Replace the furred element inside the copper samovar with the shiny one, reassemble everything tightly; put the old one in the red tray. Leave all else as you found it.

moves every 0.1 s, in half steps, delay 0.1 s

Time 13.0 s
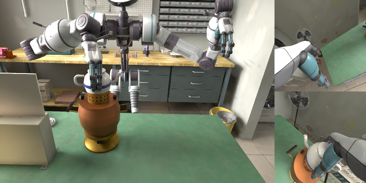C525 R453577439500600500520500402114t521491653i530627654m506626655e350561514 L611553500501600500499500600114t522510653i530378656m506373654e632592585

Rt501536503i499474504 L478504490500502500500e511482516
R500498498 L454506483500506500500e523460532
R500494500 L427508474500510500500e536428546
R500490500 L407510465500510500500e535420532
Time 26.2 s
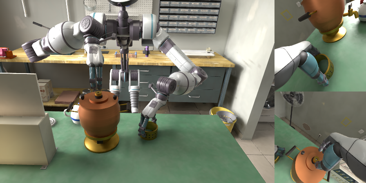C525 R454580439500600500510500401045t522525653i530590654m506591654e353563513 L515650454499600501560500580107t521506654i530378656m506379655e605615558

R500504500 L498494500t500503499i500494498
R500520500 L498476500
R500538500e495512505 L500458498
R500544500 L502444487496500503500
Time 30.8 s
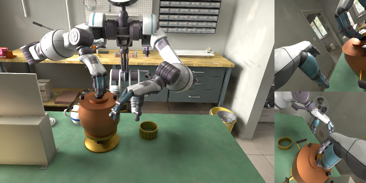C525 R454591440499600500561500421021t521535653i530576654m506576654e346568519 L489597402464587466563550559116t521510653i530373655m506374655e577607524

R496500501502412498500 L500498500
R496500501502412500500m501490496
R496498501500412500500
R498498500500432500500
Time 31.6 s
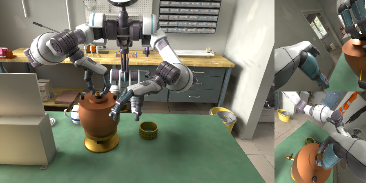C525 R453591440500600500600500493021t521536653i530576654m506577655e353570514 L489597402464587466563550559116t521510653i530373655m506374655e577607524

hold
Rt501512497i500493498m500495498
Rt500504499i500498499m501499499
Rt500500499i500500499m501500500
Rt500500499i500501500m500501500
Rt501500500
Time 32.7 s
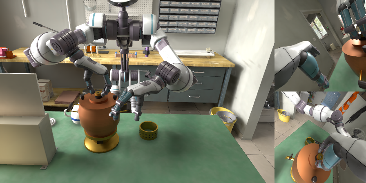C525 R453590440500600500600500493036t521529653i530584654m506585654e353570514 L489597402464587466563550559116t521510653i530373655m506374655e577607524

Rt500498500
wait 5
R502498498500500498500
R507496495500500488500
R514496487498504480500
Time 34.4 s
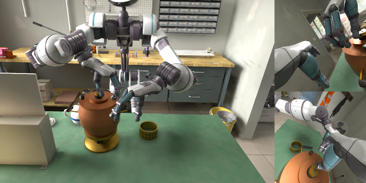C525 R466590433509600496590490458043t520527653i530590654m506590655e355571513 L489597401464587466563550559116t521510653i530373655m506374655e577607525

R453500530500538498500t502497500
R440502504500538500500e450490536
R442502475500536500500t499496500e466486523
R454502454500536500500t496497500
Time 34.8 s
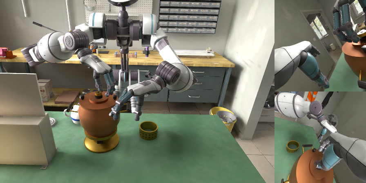C525 R459589439508599493576489436043t525527653i530590654m506590655e345571521 L489597402464587466563550559116t521510653i530373655m506374655e577607525

R480502439500536500500t496500500
R506500438500536502500t497502500
R532500455500536502500t498503499
R545500479498538502500t500503499
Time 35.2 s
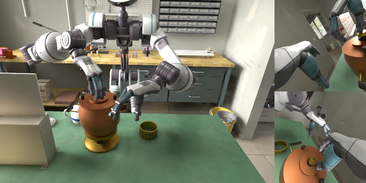C525 R453590429507599492557490419048t521522654i530590654m506590655e346569519 L489597402464587466564550559116t521510653i530373655m506374655e577607524

R545498509498538500500t501503499
R535498534498538500500t504501500
R508500551498538500500t504497501
R482502553500536502500t503495502e489498506
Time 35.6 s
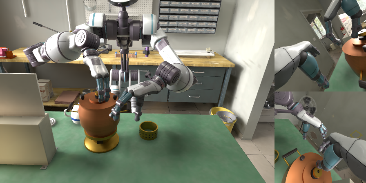C525 R461589428504599491534490407040t520530652i530590654m506590655e353570514 L489597401464587466563550559116t521510653i530373655m506374655e577607524

R454502538500532502500t500494501e475494517
R442500516500526502500e471492520
R443500489t497497500
R456502464t496501500
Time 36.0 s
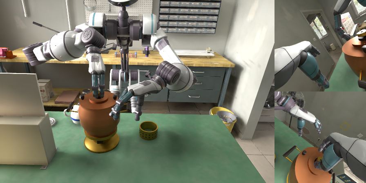C525 R454589436502599489512489401047t524523654i530590654m506590655e349569517 L489597402464587466563550559116t521510653i530373655m506374655e577607525

R481502447
R509500445500500500500t498503500
R539500460t500503500
R551498480
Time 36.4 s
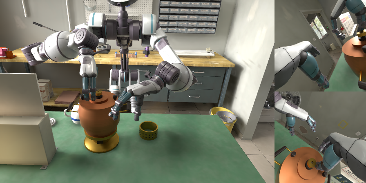C525 R449590428501599490510490401047t519523654i530590654m506590655e350569516 L489597402464587466564550559116t521510653i530373655m506374655e577607525

R555500509t503502500e534496475
R546500536t504499500
R523502553t504496500
R495500556t502494501
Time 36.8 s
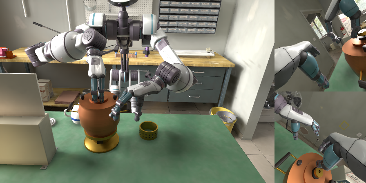C525 R459589427501599490510490401039t521531653i530590654m506590655e356568512 L489598401464587466563550559116t521510653i530373655m506374655e577607524

R466500544t500494501
R449500522t499496500
R446500495t497498500
R455502468t496501499
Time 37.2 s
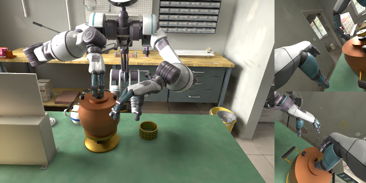C525 R455589436501599489510489401048t525523654i530590654m506590655e350570516 L489597402464587466563550559116t521510653i530373655m506374655e577607524

R478500449e500490498
R503500444t498503500e521490484
R532498457t500504500e537494472
R550502476e543500471
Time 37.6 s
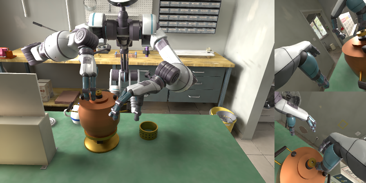C525 R449589428501599490510490401048t520522653i530590654m506590655e349568516 L489597402464587466564550559116t521510653i530373655m506374655e577607524

R556502505
R549500531t504499500
R524502550t504497501
R499502557t502495501
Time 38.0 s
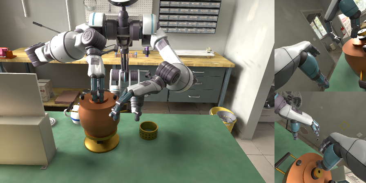C525 R459589427501599490510490401040t520530652i530590654m506590655e357568512 L489597401464587466563550559116t521510653i530373655m506374655e577607525

R471498547t500495501
R451500528t499496500
R445502499t497497500e458492527
R450502473
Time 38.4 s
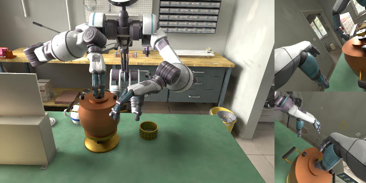C525 R455589436501599489510489401047t525523654i530590654m506590655e351570516 L489597402464587466563550559116t521510653i530373655m506374655e577607525

R474500452t498502500
R499500445t499503500
R529500453t500503500
R547498472
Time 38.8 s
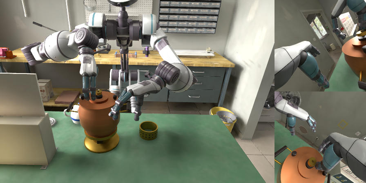C525 R449589429501599490510490401047t520523654i530590654m506590655e349569517 L489597402464587466564550559116t521510653i530373655m506374655e577607524

R557500501t503502500
R550500527t504499500e525498483
R530500549t504496500e504498497
R503500556t502495500
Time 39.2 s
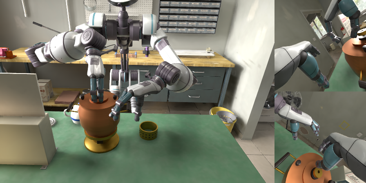C525 R458589427501599490510490401040t521530653i530590654m506590655e356569512 L489597401464587466563550559116t521510653i530373655m506374655e577607524

R475500550t500495500
R453500532
R445500503t498499500
R450502475
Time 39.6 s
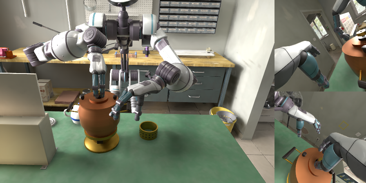C525 R455589436501599489510489401047t524523653i530590654m506590655e351569515 L489597402464587466563550559116t521510653i530373655m506374655e577607524

R471502455t498502500
R495500446t499503500e514490487
R525500452t500504500
R540498465
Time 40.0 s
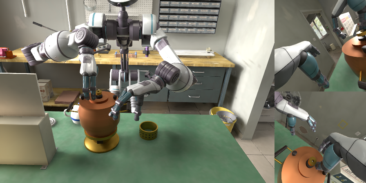C525 R449589429501599490510490401047t520523653i530590654m506590655e349569517 L489597402464587466564550559116t521510653i530373655m506374655e577607524

R533500483t502502501
Rt503500501
Rt502499500
hold
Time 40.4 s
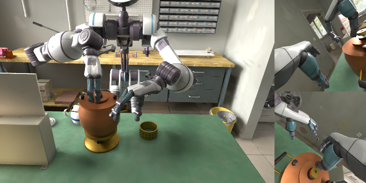C525 R455589424501599490510490401043t521527654i530590654m506590655e354568513 L489597402464587466563550559116t521510653i530373655m506374655e577607524

hold
Rt500498500
Rt499497500 L502502500
hold
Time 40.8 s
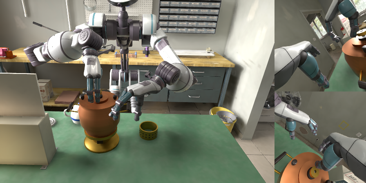C525 R454589424501599489510489401043t522527653i530590654m506590655e354568513 L489597402464587466563550559116t521510653i530373655m506374655e577607524

hold
Rt500497501
hold
Rt499496501
R512500508
R532500518
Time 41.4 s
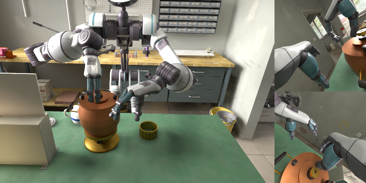C525 R454589424501599490510489401044t521526654i530590654m506590655e354568513 L489597402464587466563550559116t521510653i530373655m506374655e577607524

R538500535t500495500
R525502552t500493500
R495502556
R467498547t498494500e460496526
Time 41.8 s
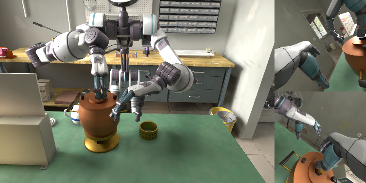C525 R460589432501599489510489401046t522524653i530590654m506590655e356569512 L490598401464587466563550559116t521510653i530373655m506374655e577607524

R447498523t499499500e455492529
R444500495t499501500e461492528
R472506493510500500500t500503500
R513504514519500502500t500504500
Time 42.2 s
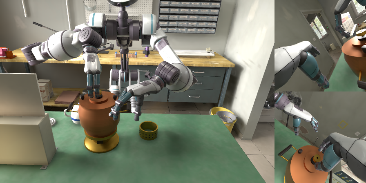C525 R450589435501599490510489401048t521522653i530590654m506590655e348569517 L489597402464587466564550559116t521510653i530373655m506374655e577607525

R534506526521500502500
R524502518
hold
hold
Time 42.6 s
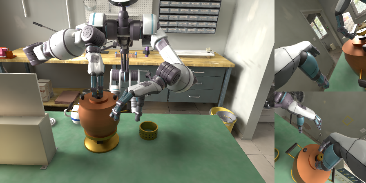C525 R455590439500600500510500401045t521525653i530590654m506590655e352568515 L490597402464587466563550559116t521510653i530373655m506374655e577607525

R496500499
hold
hold
R502500498
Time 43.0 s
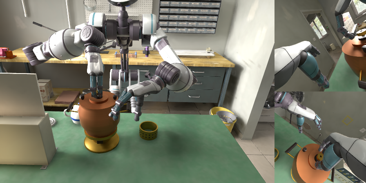C525 R454590439501600500510500400045t521525653i530590654m506590655e352568515 L489597402464587466564550559116t521510653i530373655m506374655e577607525

hold
hold
Rt500501500i499501500
Rt500504500i499497500m500496500
Rt500505500i500496500m500495500
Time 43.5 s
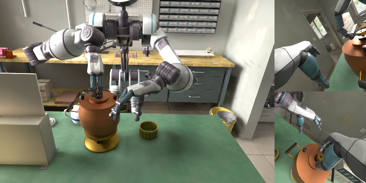C525 R454590439500600500510500400045t521525653i530590654m506590655e352568515 L489597402464587466563550559116t521510653i530373655m506374655e577607525

Rt500505500m500495500
Rt500505500i500496500m500495500
Rt500505500i500496500m500495500
Rt500505500i500496500m500495500
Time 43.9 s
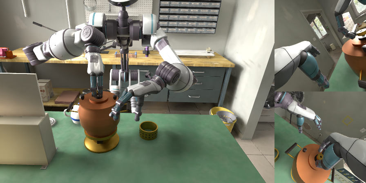C525 R454590439500600500510500400034t521531654i530586654m506584655e352568515 L489597402464587466563550559116t521510653i530373655m506374655e577607525

Rt500505500i500496500m500495500
Rt500499500i500496501m500495500
Ri500496501m500495500
Rt500499499i500495500m500500499
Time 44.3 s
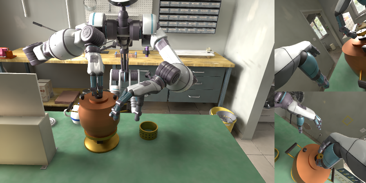C525 R454590439500600500510500400026t522534654i530581655m506579655e352568515 L489597402464587466563550559116t521510653i530373655m506374655e577607525

Ri500493499
Ri500493500
Rt500502500i500499500
Rt500508499i500496499m500498500
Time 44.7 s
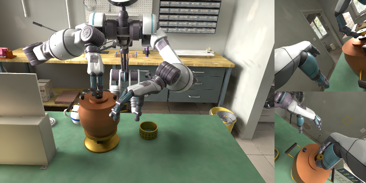C525 R454590439500600500510500400025t522532653i530575655m506579654e352568515 L489597402464587466563550559116t521510653i530373655m506374655e577607525

Rt501514497i500493497m500496499
Rt501517496i499489496m500494499
R500500500500488500500t501513497i499492497m500496499
R500500500500472500500t501513497i499491497m501495499
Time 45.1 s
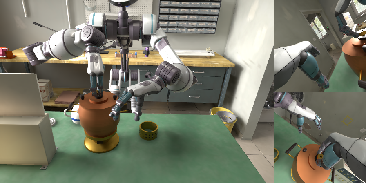C525 R454590439500600500510500400021t522535653i530575655m505578654e352568515 L489597402464587466563550559116t521510653i530373655m506374655e577607525

R498500502500450500500
R498500502500430500500t501514497i500490497
R498502502500416500500t501516496m500494498e473498520
R498502502500412500500t501518495i500488496
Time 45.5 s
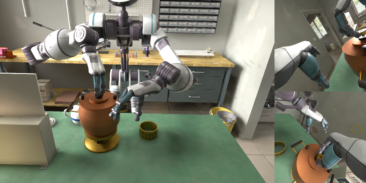C525 R454590439500600500541500409021t522535653i530575655m506578655e348568518 L489597402464587466563550559116t521510653i530373655m506374655e577607525

R498500500502412498500t501519495m500493497
R496500501502412498500
R498498500502432498500
R500496498500466498500
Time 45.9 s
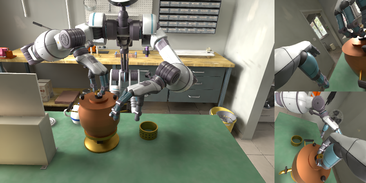C525 R454590440499600500586500449020t522535653i531575655m506577654e347569518 L489597402464587466563550559116t521510653i530373655m506374655e577607525

R500494498
R500492500
hold
Rt501515496i499489496m501494498
